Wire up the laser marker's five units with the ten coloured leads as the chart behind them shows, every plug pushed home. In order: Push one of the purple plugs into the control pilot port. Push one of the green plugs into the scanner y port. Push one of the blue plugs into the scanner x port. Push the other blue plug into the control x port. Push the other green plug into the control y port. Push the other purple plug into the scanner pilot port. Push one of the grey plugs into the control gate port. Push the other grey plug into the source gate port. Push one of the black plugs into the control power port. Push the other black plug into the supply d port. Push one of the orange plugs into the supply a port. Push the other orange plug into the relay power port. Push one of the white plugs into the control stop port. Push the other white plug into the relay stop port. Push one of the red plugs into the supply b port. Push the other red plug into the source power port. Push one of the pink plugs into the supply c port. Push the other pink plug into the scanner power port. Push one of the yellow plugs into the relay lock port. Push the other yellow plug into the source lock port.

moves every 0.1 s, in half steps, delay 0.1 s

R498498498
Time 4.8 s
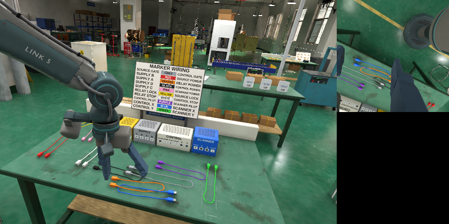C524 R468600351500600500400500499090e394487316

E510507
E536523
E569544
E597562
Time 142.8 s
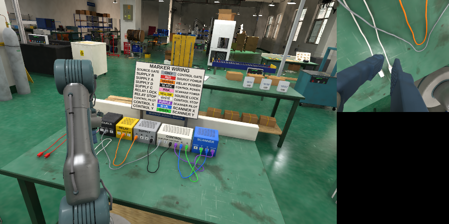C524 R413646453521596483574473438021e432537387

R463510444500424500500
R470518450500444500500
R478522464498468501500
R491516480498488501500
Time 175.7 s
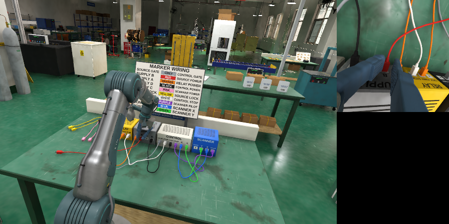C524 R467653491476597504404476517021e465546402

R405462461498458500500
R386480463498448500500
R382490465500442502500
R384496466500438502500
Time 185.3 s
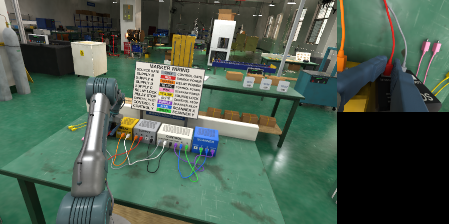C524 R419661504475597500405476520018e444558417

R499494494
R498482492
R498470490500498500503
R497462478500486500500
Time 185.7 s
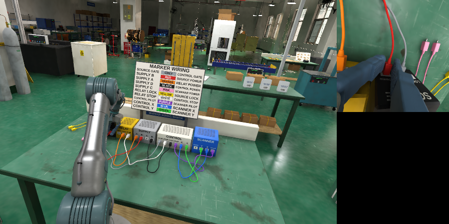C524 R418659503475597500405476520018e444557415

R494462466500470500500
R489462463500442502500
R486468466500420502500
R482474474500408500500
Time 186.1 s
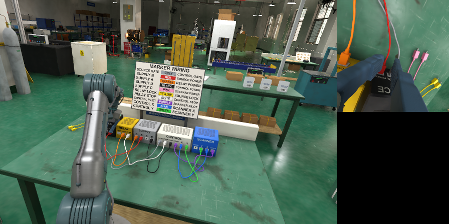C524 R417651497476597493404475491021e443554413

R479478476502406500500
R479482482499406502500
R478486486499406502500
R478490492499406502500
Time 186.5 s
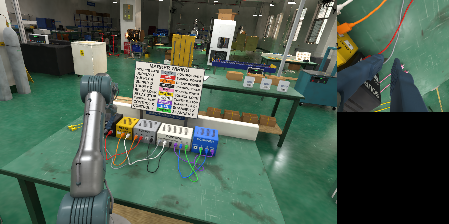C524 R412647493485597480431475432021e438559416

R476492494500406503500
R477494497499406503500
R478496498501406502500
R478496501500406500500
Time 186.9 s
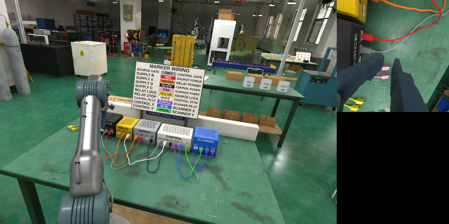C524 R407646493500597474491474404021e430564419

R478496503498406500500
R477498505498406500500
R475500505499406502500
R474500507499406502500
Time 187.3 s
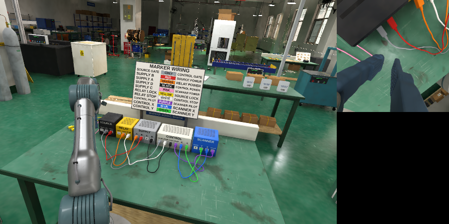C524 R402646494516596478554473420021e423567419

R472502506500406500500
R469506507500408500500
R467508504500414500500
R468516502500438500500
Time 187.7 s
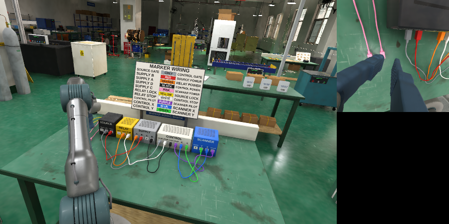C524 R395647496526596492592473473021e417566415

R475520500500464500500
R488514500500484500500
hold
hold
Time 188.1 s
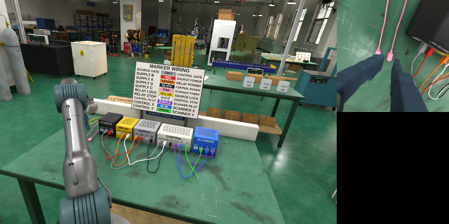C524 R391651496528596498596472496021e415566414

hold
R500498498
R506506498
R516518499
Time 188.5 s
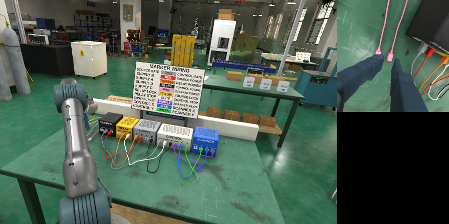C524 R391652496528596498596472496021e415566414

R528534500
R532548500502498500500
R528550498
R516538499
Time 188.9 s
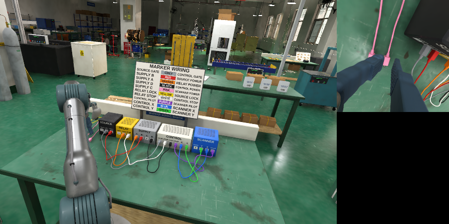C524 R396661496528596499596472497021e417566415

R504528498
R500524498
R500520498
R500514498
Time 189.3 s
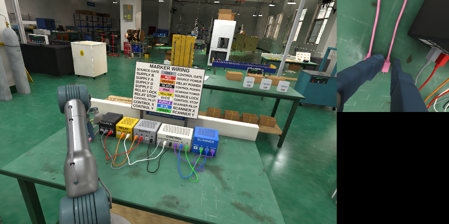C524 R397667496528596499596472497021e416568416

R500508498
R498504498
R498504498
hold
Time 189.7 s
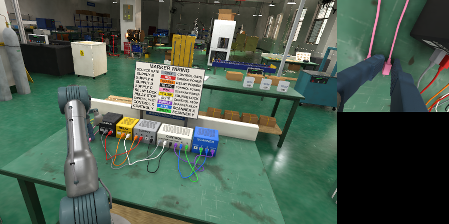C524 R396668496528596499596472497020e416569417

R500502498500500500480
hold
hold
hold
hold
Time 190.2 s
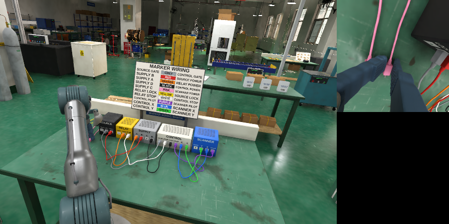C524 R396669496528596499596472497013e416569417

hold
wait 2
R502474496500502500500
R501446490500506502500
R504418466500518502500
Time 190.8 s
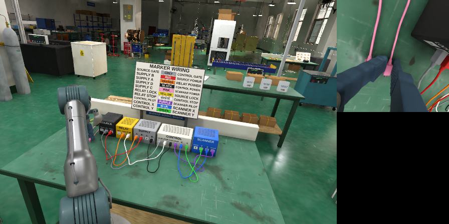C524 R396666496528596499596472496013e416567415

R509408435500532502500
R509414410500544502500
R510428392499552504500
R509440385499558504500
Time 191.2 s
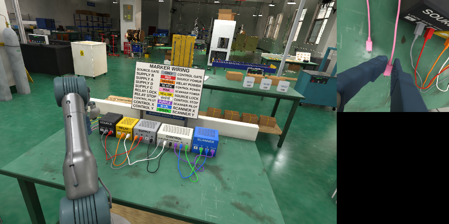C524 R397647479524597493591475467013e421551403

R508444383500562504500
R507446384499566503500
R508448383499568503500
R510448386501572504500
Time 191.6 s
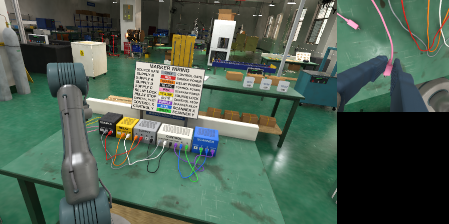C524 R398637458517598486571478433013e429537386

R511450389502574504500
R528454396501574503500
R549460408501576503500
R577474436503578503500
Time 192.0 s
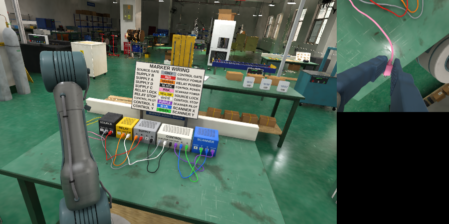C524 R402628436506598482528482406013e440528365

R599490465504578501500
R613502488502576498500
R615508504504576498500
R615512510505576495500
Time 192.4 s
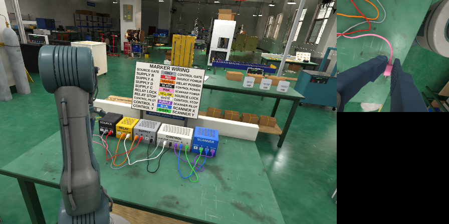C524 R426627430494599486467485407013e449525354

R615514514504576494500
R613518527503574494500
R608524541504572495500
R596532560504570493500
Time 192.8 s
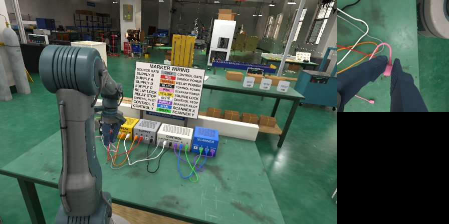C524 R446630434490599491427487433013e453525355

R582538577503570492500
R566544593502566492500
R556548603503562493500
R549550607502558492500
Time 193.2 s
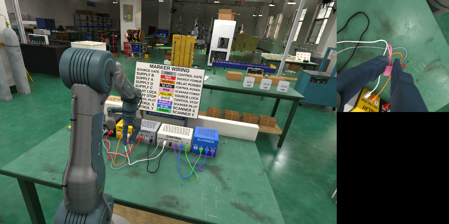C524 R462639451491600497404491475013e457529373

R549550607503556494500
R548556604502548496500
R542562597502540496500
R530560573502524496500
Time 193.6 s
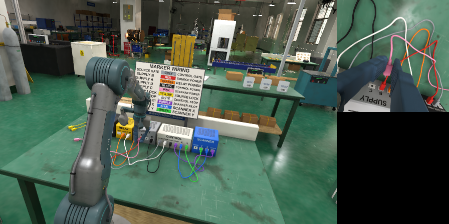C524 R473650472494600499401494513013e462539394

R515550550
R507532535
R504516530
R501506516502500500500
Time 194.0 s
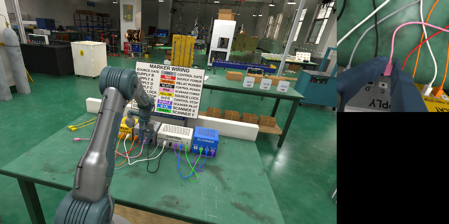C524 R476660484495600500402495520013e464546403

R499500504
hold
hold
hold
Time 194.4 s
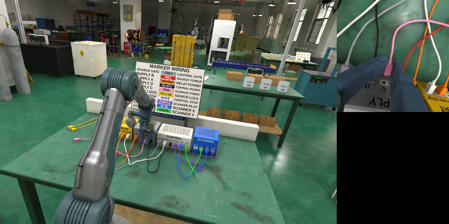C524 R476661484495600501402495520013e464546403

hold
R498498498
hold
R498498498
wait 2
R500498500
R499498504
R500498508
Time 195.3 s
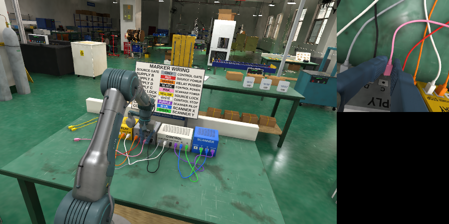C524 R476661485495600501402495520013e464546404

R500498510
R502498510502500502500
R502496508
R502496508
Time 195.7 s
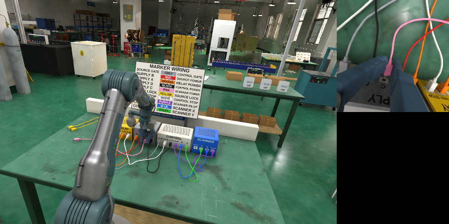C524 R477661487495600501402494520013e465548405

R500496508
R500498510
R502498510
R501498512
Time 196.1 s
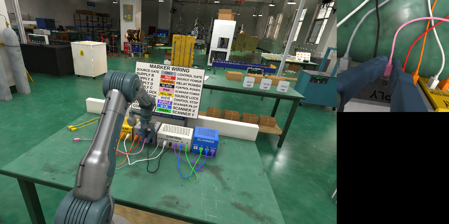C524 R477661489494600501402494520013e465549406

R501498512
R501498514
R502498518
hold
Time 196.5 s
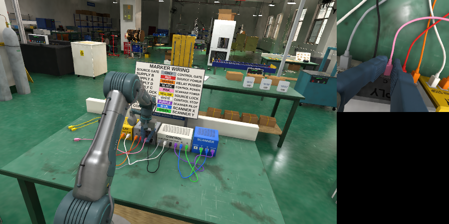C524 R477661490494600501402494520013e465550408

R499498504
R498498500
R497498497
R497498495
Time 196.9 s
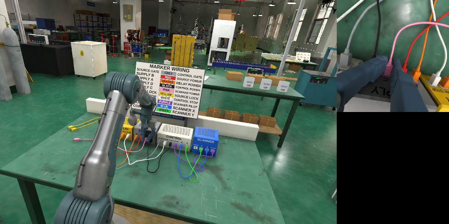C524 R477661491495600501402494520013e465550407

hold
hold
R498498498
R499498504498500500510
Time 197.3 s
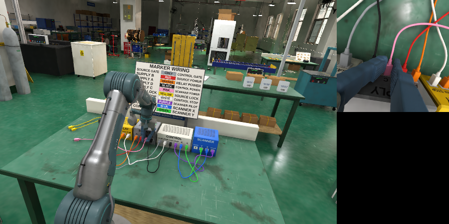C524 R477661491495600502402494520013e465549407

R499498504498500500504
R498498500
R500498498
R499494496
R499482494
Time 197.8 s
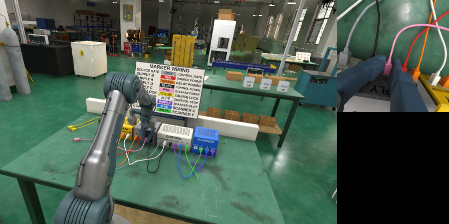C524 R477661491495600501402495520017e465550408

R496468491502498500504
R491448486502494500500
R478436484500486502500
R446438486499466504500
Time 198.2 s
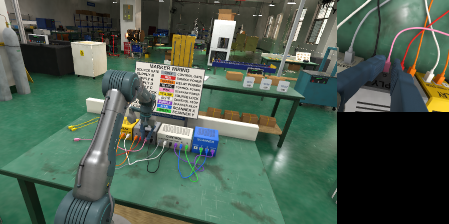C524 R476653489495600502402494517021e463546403

R414450492499448504500
R392470499499436506500
R388486506498430508500
R392496507497424508500
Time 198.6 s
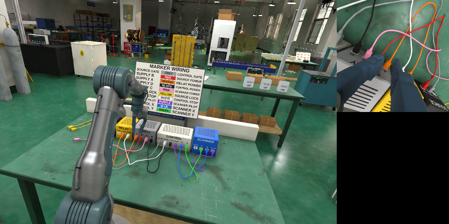C524 R458644488491600498403491478021e456544402

R396498506498422508500
R400498504496422509500
R402498505495422508500
R404498505492422506500
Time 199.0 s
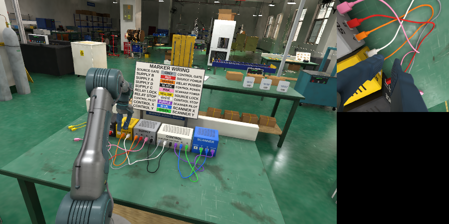C524 R436644490490599489430485430021e447549408

R405498504493422504500
R402498505493422504500
R401498505493422503500
R397498506492426502500
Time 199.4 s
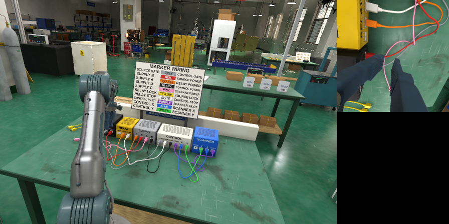C524 R415644492496598479480479404021e435559415

R396498508492428501500
R394498508494436500500
R399498507496446500500
R417498506498464500500
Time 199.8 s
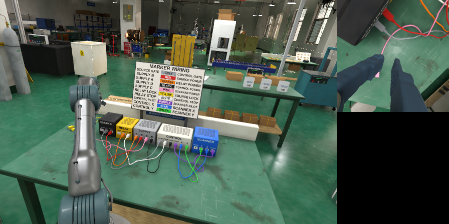C524 R393644494508596475529474408021e419574422

R442498504498480499500
R471498502
hold
hold
